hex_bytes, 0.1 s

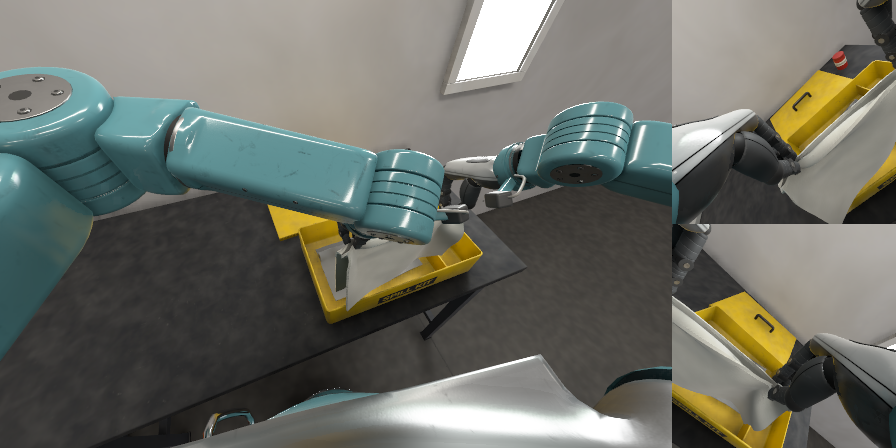R 217 346 325, 0 100 0, -35 0 94, 3, tips 16 32 124, 21 49 125, 6 50 125. L 30 345 255, -1 100 0, 36 0 -93, 0, tips 17 -34 125, 22 -49 125, 4 -46 125. Base. Head -11 50. Camera 633, 0 77 64, 100 0 0

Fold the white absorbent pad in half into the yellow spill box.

800800800800800800FFF800800800800800800800800800800800800800800800FFF800800800800800800800800800800800800800800
